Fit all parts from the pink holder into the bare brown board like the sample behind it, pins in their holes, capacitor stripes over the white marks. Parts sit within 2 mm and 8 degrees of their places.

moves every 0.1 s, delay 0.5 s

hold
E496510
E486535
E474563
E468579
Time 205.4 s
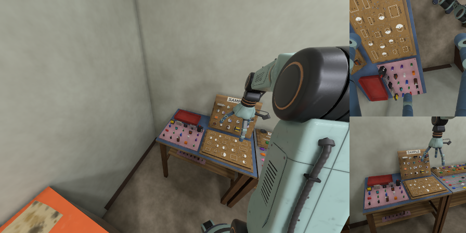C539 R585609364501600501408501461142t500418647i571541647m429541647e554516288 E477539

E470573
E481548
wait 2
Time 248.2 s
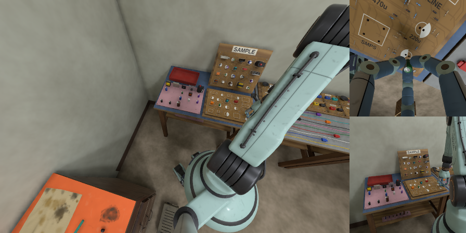C561 R629669346500600500596500473008t500488646i511506645m490506646e589534319 E468561

R499505500500499499500
R499509499500499498500t500507497i493496496m507495496
R500509499m508495496
R500506500i493495496
R500506500
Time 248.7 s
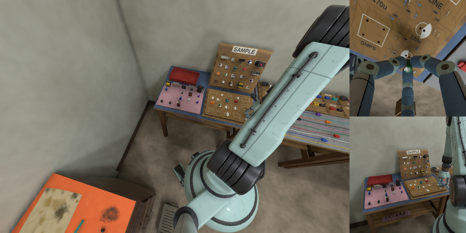C561 R629670346501600500596499473008t500488646i511506645m490506646e589534320 E468561

R500507500
hold
Ri492495496m508494495
Rt500508496i491494495m510493494
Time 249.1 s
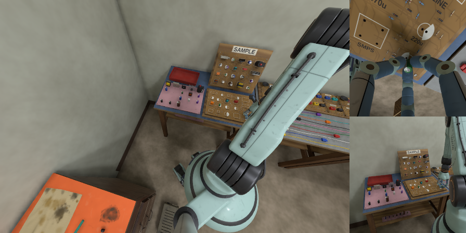C561 R628673345502600500596498474008t500488646i511506645m490506646e590536321 E468561

Ri490494495
Rt500506497i492495496m508495496
Rt500502499i497498499m503498499
Rt500499500i501501500m499501500
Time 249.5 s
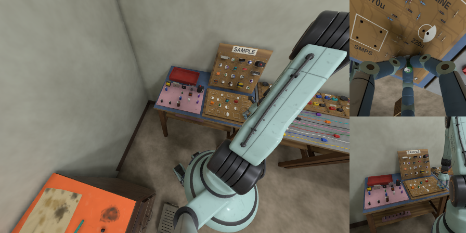C561 R628674346502600500596498474008t500489646i511506645m490506646e590537322 E468561

R500500500t500497500i503502500m497502500
R500499500t500495500i504502500m495503500
R500493500t500491500i507504500m492504500
R498487501t500493501i504503501m494503501
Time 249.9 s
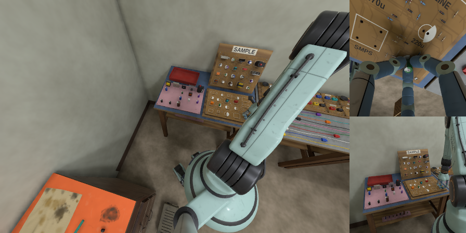C561 R628674346502600500596498474008t500489646i511506646m490506646e590537322 E468561

R485484504
R469484508
R455488512500499500500
R446493514
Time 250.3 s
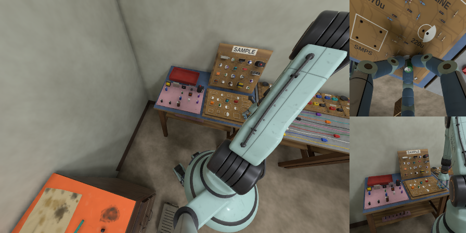C561 R628674345502600500596498474016t500484646i515508646m486508646e589536321 E468561

R443497515
R442498515
R442497515
R442497515501501501500
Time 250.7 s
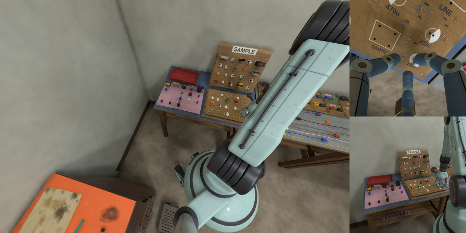C561 R619667348503600500596497474026t500479647i518511647m482511647e580530321 E468561

R442497516
R442497516
R442497515
R443497515500500502500
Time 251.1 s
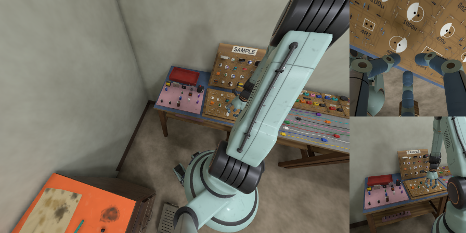C561 R594666355503600500597497474026t500479647i518511647m482511647e564526323 E468561

R443497515
R443497516
R442497516
R443498515
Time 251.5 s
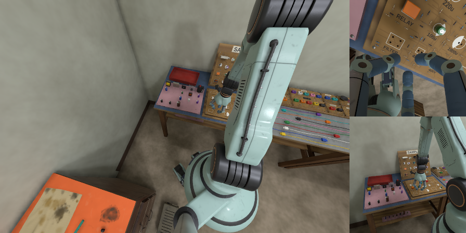C561 R568665362503600501596498474026t500479647i518511647m482511647e549525324 E468561

R442498515
R443497515
R444497515
R443499515
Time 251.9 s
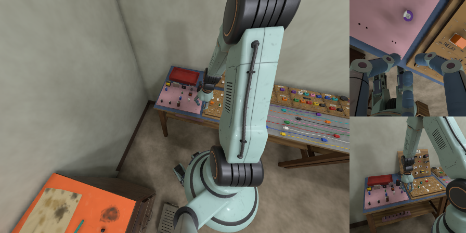C561 R543663369502600501596499474026t500479647i518511647m482511647e537526325 E468561

R448505514
R455513512
R471522508
R485526504
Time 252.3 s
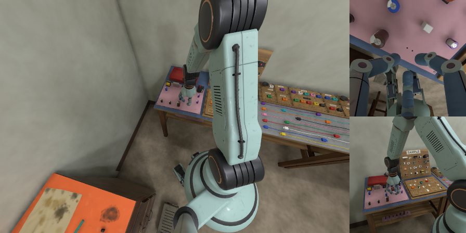C561 R517662376501600501596499474026t500479647i518511647m482511647e525529326 E468561

R495524502
R499519501
R501513500
R501509500
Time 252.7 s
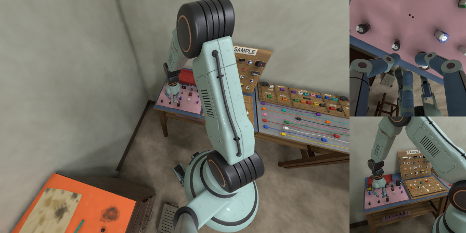C561 R496666381501600501596499474026t500479647i518511647m482511647e515538330 E468561

hold
R500501500
hold
hold
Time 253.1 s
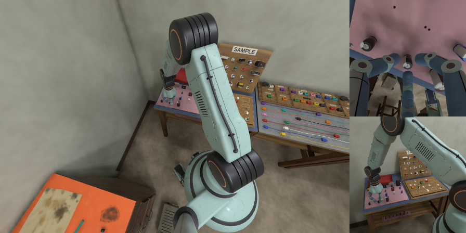C561 R493675382501600501596500474026t500479647i518511647m482511647e513543333 E468561

R500500499500501501500t500505500i496497500m505497500
hold
Rt500505500i496497500m505497500
Rt500503500
Rt500504499i495497498m505497498
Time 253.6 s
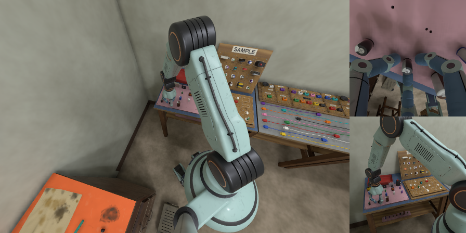C561 R493677382501600501596500474026t500479647i518511647m482511647e513544334 E468561

Rt500503500i497499500m502499500
Rt500503499i495498498m505497498
Rt500507497i491495496m509494495
Rt500508495i489493493m512493493
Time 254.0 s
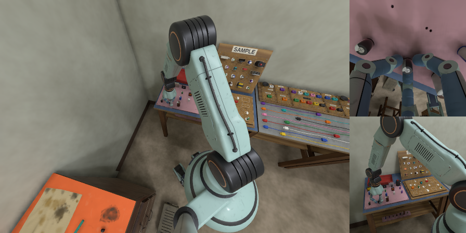C561 R493677382500600501596501473016t500484647i514508647m486508647e513544334 E468561

R500499500t500507496i491494494m510494494
R500494499i492495495m509495495
R500488499t500508496i490494494m511494494
R504475500
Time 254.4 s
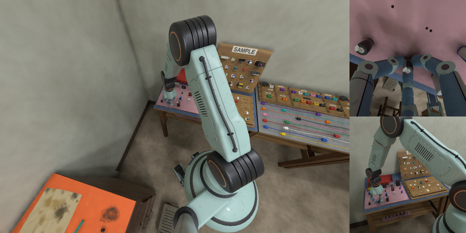C561 R493677382500600501596501473012t500486647i512507647m488507647e513544334 E468561

R512464499
R530466496
R547476495
R557489495
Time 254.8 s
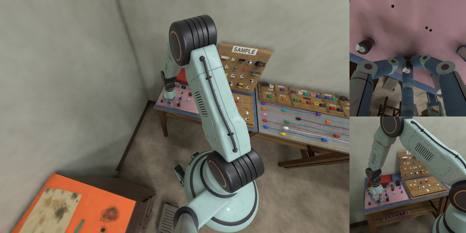C561 R493675381500600501596501473011t500486646i512507646m489507646e513542333 E468561

R560499494499500500500
R562503493
R562503493
R561503494
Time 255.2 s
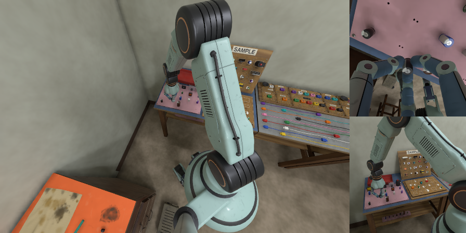C561 R503662380500600502596501473011t500486646i512507646m489507646e522531327 E468561

R560503494
R560503493
R561503493
R561503494
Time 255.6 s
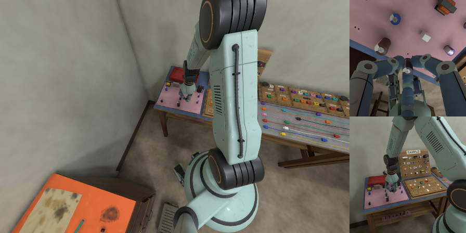C561 R529661377499600501596501473011t500486646i512507646m489507646e535528326 E468561

R560503494
R561503494
R560503494
R561503494
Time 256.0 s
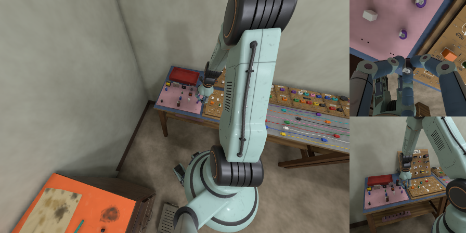C561 R557662374499600501596501473011t500486646i512507646m489507646e548527327 E468561

R559503493
R553504494
R543505495
R531508497
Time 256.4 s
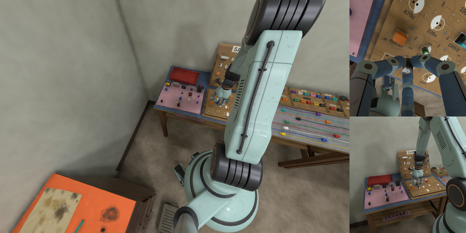C561 R584663372499600501596501473011t500486646i512507646m489507646e562530328 E468561

R519511498
R509509499
R502506500
hold
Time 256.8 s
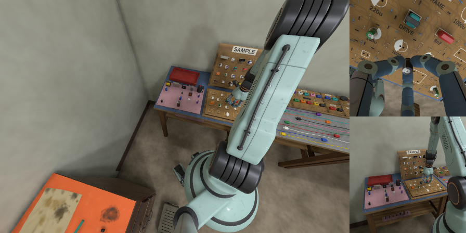C561 R608665368499600501596501473011t500486646i512507646m489507646e576534328 E468561

hold
hold
R499505500500499499500
R499509501500497499500
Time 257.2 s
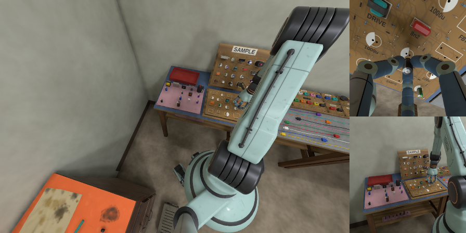C561 R616669368500600500596500473011t500486646i512507646m489507646e580538329 E468561

R500509501
R500507500
R500506500
R500506500
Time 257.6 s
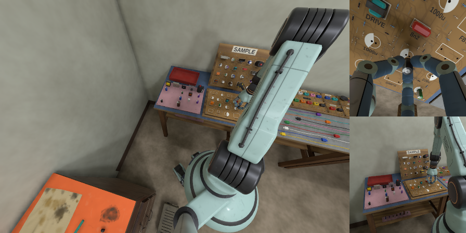C561 R616669368500600501596500473011t500486646i512507646m489507646e579538329 E468561

R500504500
hold
hold
Rt500504498i495496497m506496497
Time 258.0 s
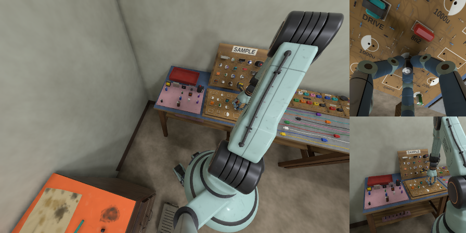C561 R615673368501600500597499475011t500486646i512507646m489507646e580540331 E468561

R500500500t500500501i499500500m501500500
R500499500t500498500i502501500m498501500
R500498500t500496500i503502500m496502500
R500493500t500494500i505503500m494503500
R498487500t500495500
R485483503
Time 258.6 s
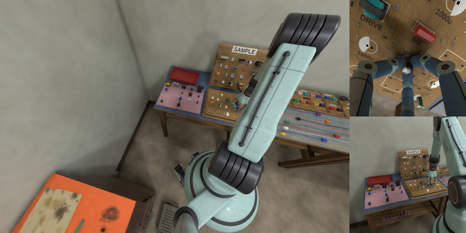C561 R615674368501600501597499475011t500486646i512507646m489507646e581541331 E468561

R470483506t500499500
R455487509499501500500
R447492511
R444494512
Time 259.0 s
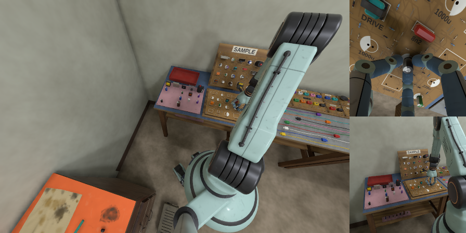C561 R615672368501600500597499475021t500481646i516509646m484509646e579539330 E468561

R443495512
R443495511
R444495512500501501500
R443495512
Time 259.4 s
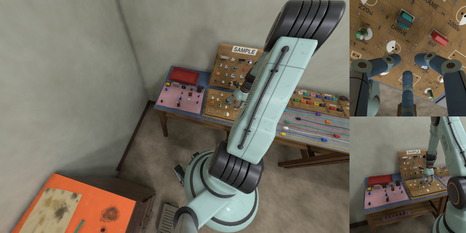C561 R600666371501600500597499474026t500479646i518510646m482510647e568533329 E468561

R445496511
R449503511
R457511509501501501500
R471520506
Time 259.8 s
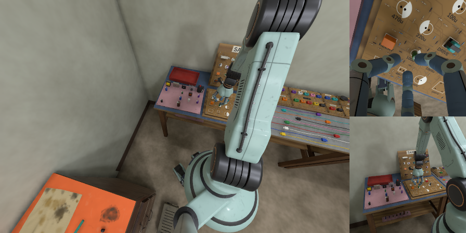C561 R575663377501600500597499474026t500479646i518510646m482510647e553530330 E468561

R485525503
R495524501
R499519501
R500513500500500500500
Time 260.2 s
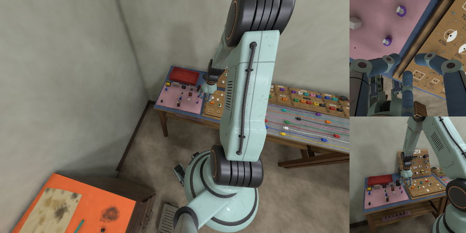C561 R552663382501600500596499473026t500479646i518510646m482510647e542531331 E468561

R501509500
hold
R500501500
hold
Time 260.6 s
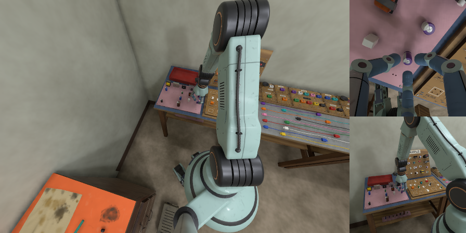C561 R545673383500600500596500473026t500479646i518510646m482510647e540538337 E468561

hold
R500501499t500504500i496498500m505498500
hold
Rt500504500m505498500
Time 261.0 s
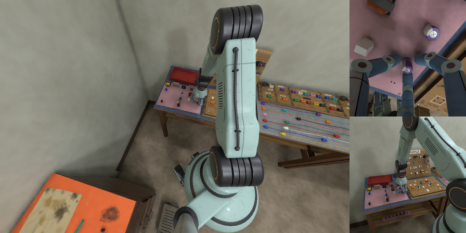C561 R545677383500600500596500473026t500479646i518510646m482510647e540540338 E468561

Rt500504500i496498500m504497500
Rt500501500i499500500m501499499
Rt500503499i495497498m505497498
Rt500507497i491495495m509494495
Rt500509495i488493493m512493493
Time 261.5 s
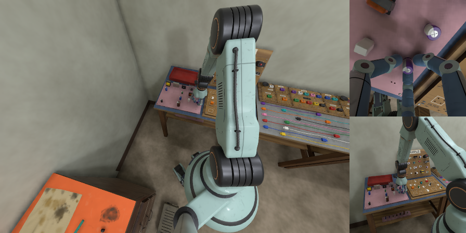C561 R545677383500600500596500473018t500483646i515509646m486509647e540540338 E468561

Rt500509496i489494494m511494494
R500499500
R500494500
R501489500500499500500
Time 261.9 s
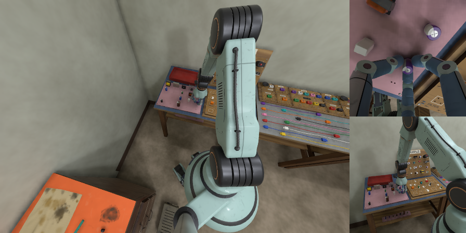C561 R545677383500600500596500473012t500485646i512507646m489506646e540540338 E468561

R504481499500491500500
R509475497500482500500
R522476494500472500500
R535481491500463500500
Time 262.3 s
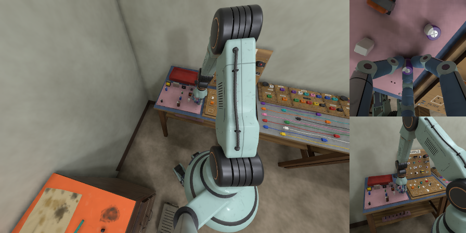C561 R545676383500600500596500473011t500486646i512507645m489506646e540539338 E468561

R542489489500459500500
R544496488499459500500
R545499488499459500500
R545500488500459500500
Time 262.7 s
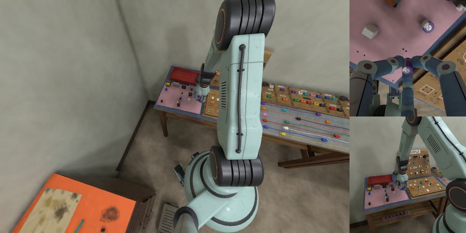C561 R550666381501600501600499498011t500486646i512507645m489506646e543532332 E468561

R545500487500458500500
R545500487500458499500i491493495
R544500488500459499500
R544499488500459499500
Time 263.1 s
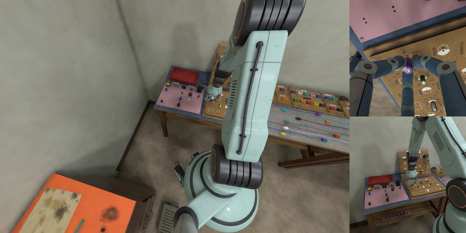C561 R569663376500600501582500557011t500486646i512507645m489506646e553529329 E468561

R545499488500459499500
R545500488499459499500
R544500488499459500500
R544499489500459500500
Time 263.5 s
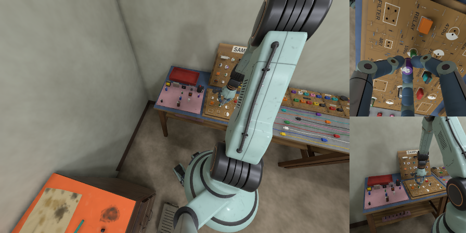C561 R590663370500600501532499595011t500486646i512507645m489506645e564530327 E468561

R542500489500459499500
R538502489500458499500
R532505491500458499500
R525509494500460499500
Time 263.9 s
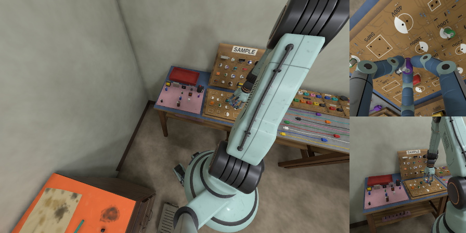C561 R610663365500600500471500596011t500486646i512507645m489506645e575531325 E468561

R516511496500467500500
R509511498500477500500
R503509499500488499500
R500506500500496499500
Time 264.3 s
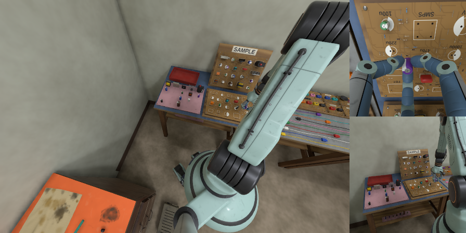C561 R626664360501600500420500560011t500486646i512507645m489506645e584535323 E468561

hold
hold
R500500500
hold
